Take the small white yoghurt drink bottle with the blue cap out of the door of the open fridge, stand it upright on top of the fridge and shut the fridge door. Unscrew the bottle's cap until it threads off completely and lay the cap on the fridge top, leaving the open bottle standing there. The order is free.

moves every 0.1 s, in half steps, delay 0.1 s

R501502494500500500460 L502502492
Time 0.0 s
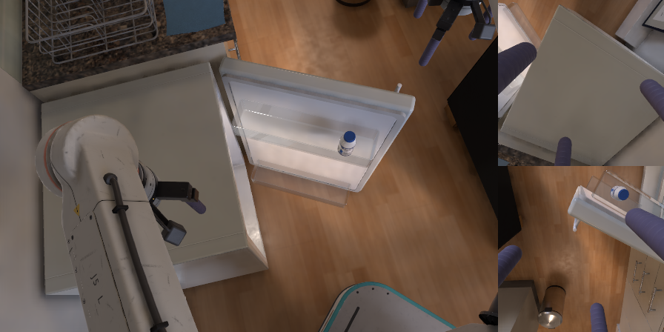C569 R575666374500600500446500416116e562576274 L445653287500600501445501416116e492588194

R497504493500500500460
R491512492500500500460
R480530488500502500460
R467548481500504500477
R456562474500504500500
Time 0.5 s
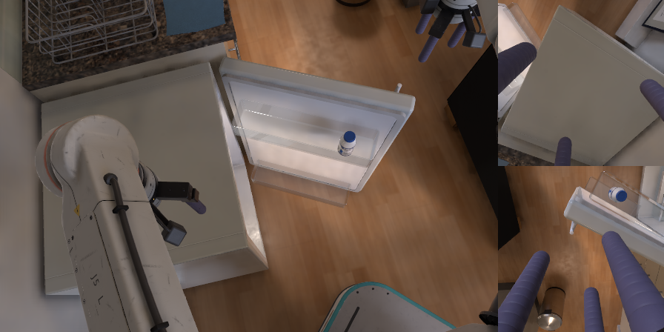C569 R572670372499600500445500417057e560577273 L445653287500600500445500416116e492588194

R450572473502506500500e453538537
R447578470502506500500e449542538
R445580470500504500500e452542541
R447578470500506500500e456542542
R447578470500506500500e456544542
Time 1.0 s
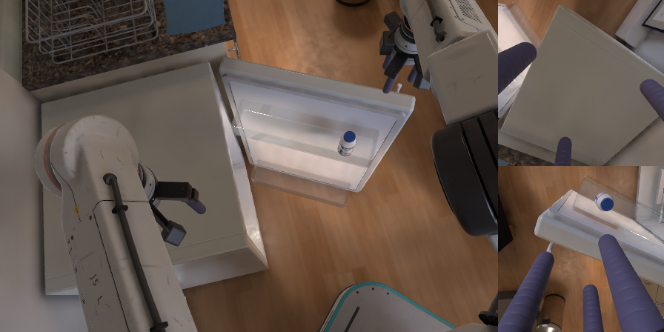C569 R558691366500600500440500420054e549582272 L445653287500600500445500416116e493588194

R450582473500506500500e458548546
R456586474500508500500e460552553
R464590478502508502500e463554558
R471592482502508502500e464558564
R480596488500510500500e469564571
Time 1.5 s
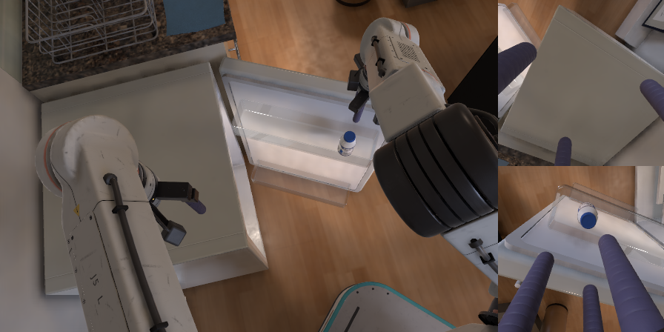C569 R546715360500600500435500424054e539591275 L445653287500600500445500416116e493588194

R488598491500512500500e474568576
R495590495502512502500e478566575
R499578496502510502500e481564570
R501560496502508500500
R501538496
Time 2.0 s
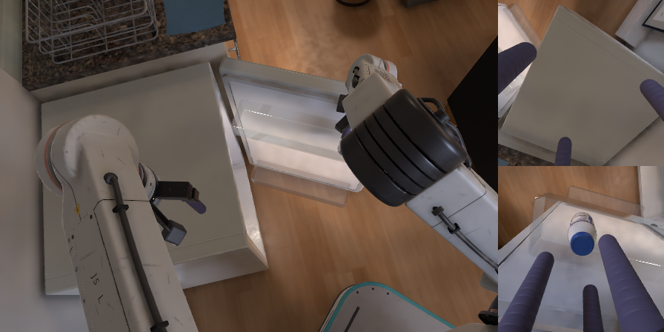C569 R544740359500600499427500431054e533602286 L445653287500600500445500416116e493588194

R501518496502502500500
R501506496
hold
hold
hold
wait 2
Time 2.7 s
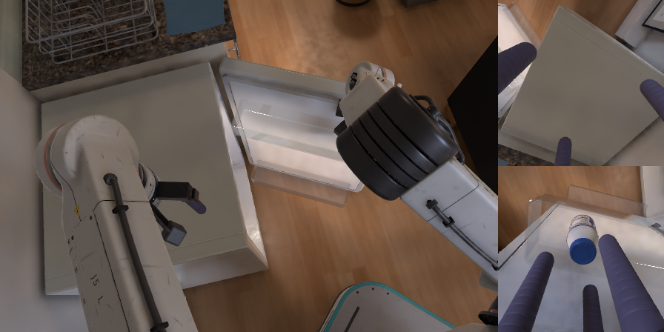C569 R544744359500600500426500433054e533605288 L445653287500600500445500416116e493588194

R499498494
hold
hold
R501502496
R501510496
R498518498
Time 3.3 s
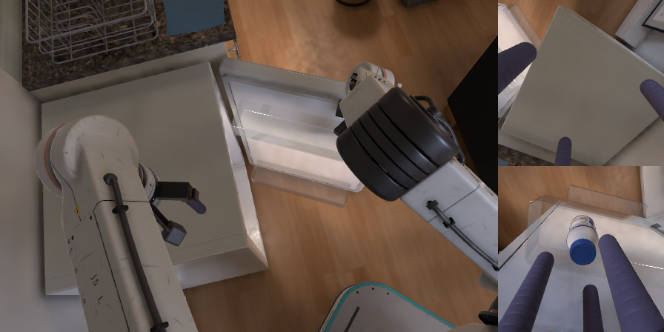C569 R544744358500600500426500433054e533605288 L445653287500600500445500416116e493588194

R498526498
R498530498500500502500
R498526500
R498520500
R501512496
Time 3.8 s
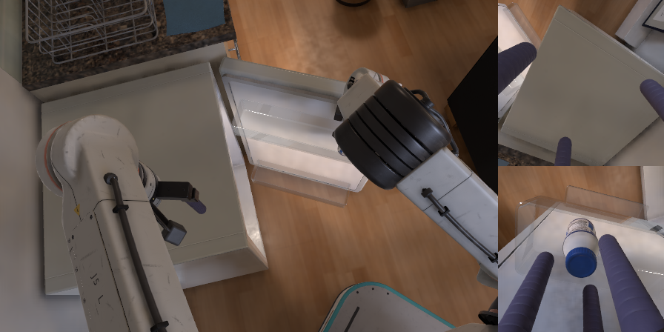C569 R543751359500600500426500433054e533608293 L445653287500600500445500416116e493588194

hold
hold
R499500496500500500460
R499500496500500500460
R500500498500500500460
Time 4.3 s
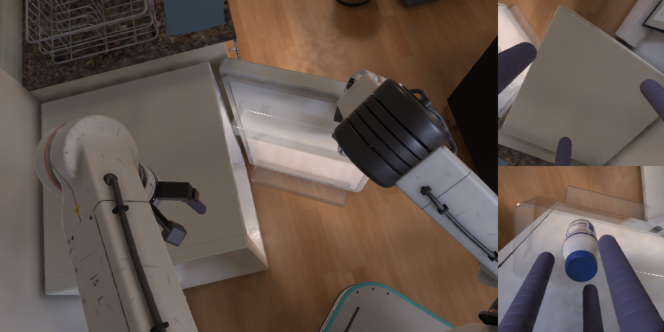C569 R543752359500600500426500433044e533609294 L445653287500600500445500416116e493588194

R500500498500500500467
hold
Re504524531
Re518514541
Re525510544
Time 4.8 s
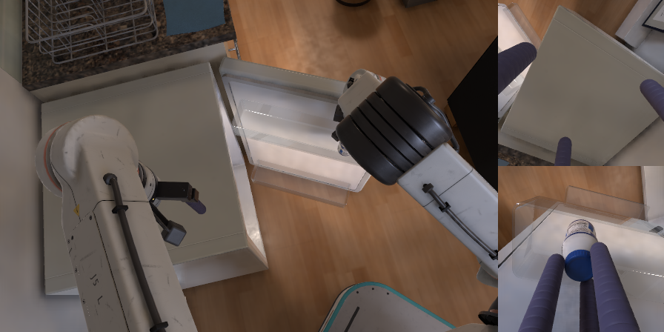C569 R543752359500600500426500433032e533609294 L445653287500600500445500416116e493588194

Re529510547
R501500496e525512544
Re524516542
Re524518542
Re522518541
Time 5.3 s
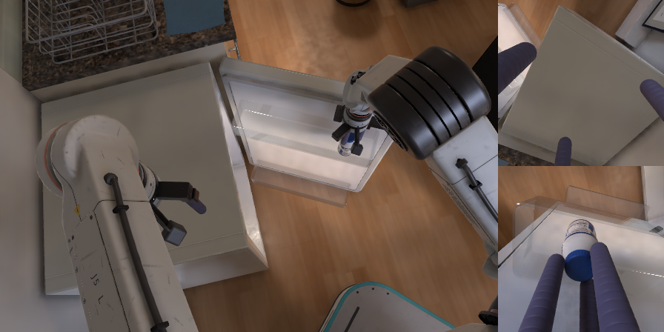C569 R543752359500600500426500433032e543603300 L445653287500600500445500416116e493588194

Re520520541
R501498496e520520539 L501504494500500500460
R501490496500502500500e514518530 L499510494504500499460
R501478496500504500500e506514520 L499520496507498497460
R499454496500506500500e500500502 L496536499514498493460
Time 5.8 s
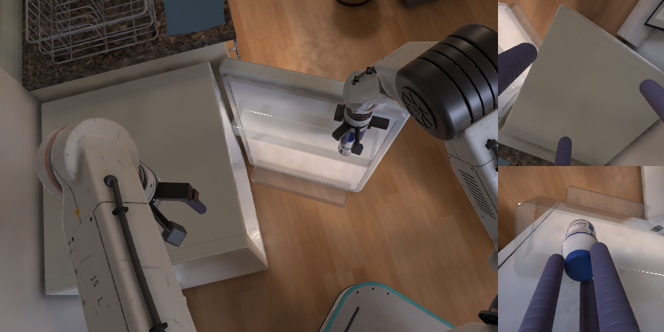C569 R543750359500600500425500433032e551600305 L445654287501600502445502416107e492588193

R499430496500510500500e495490485 L495556503521498488478
R498410498500512500500e496482472 L495568503526496485500
R497400495500514500500e495480466 L495572505530496486500
R492398490500518500500e489482463 L494572507530496486500
R481400486500522500500 L494574507530496484500
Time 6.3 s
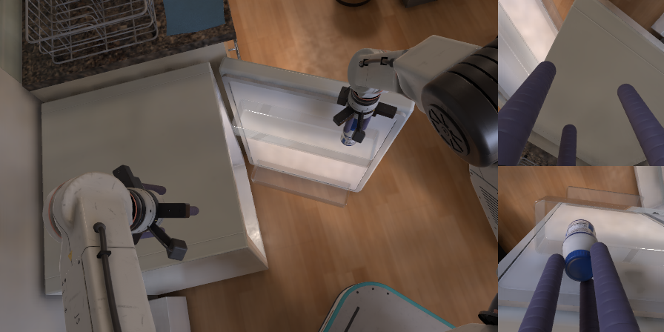C569 R543728359499600500418500442032e553589292 L444671290512596523449526418072e484589185

R460410477498526500500 L494574507530496484500
R442422467498530500500 L492574507530498484500
R427440458500532500500 L492572507528498483500
R418456452500534500500 L492572507528496481500
R413470449498536500500 L494568507528496483500
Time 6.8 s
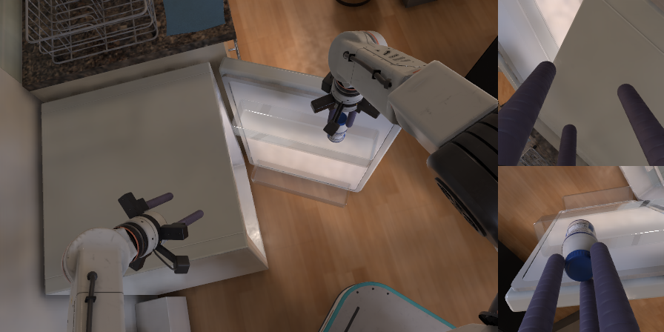C569 R528707351500600501406500467032e550582271 L442691293526584548458554427072e468598176

R409474448498534500500e464526495 L495562505526498485500
R411476446500534502500e485514513 L495548503521498488500
R411476446500534502500e496506528 L498532500514498493500
R413474449500534502500e496508536 L500512498
R413474449500536502500e485516534 L501504496
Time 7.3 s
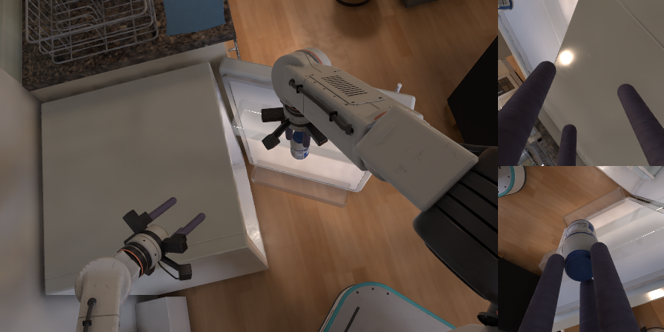C569 R504700337501600500400501499032e546582259 L441704295534571562466571438072e454614168

R411474446500536502500e480520537
R407478446500534502500e480520545
R409482448500534502500e478524555
R413486449500536502500e469530551
R417494450500536502500e463538549
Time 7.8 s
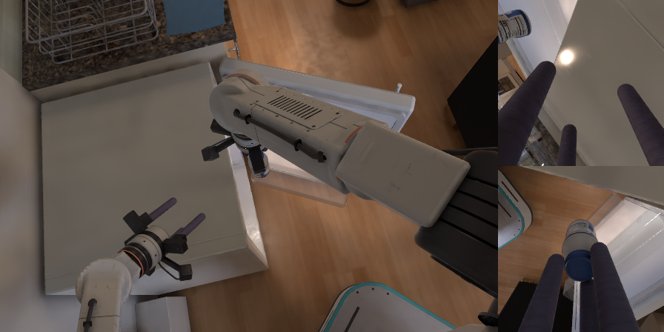C569 R479694324500600500405500532032e545582259 L441704295533571562466571438072e453615168

R419500450500536500500e460542555
R420504452500536502500e454546552
R424510453500536502500e450552545
R430514454500534502500e450556545
R437512460500530502500e451556541
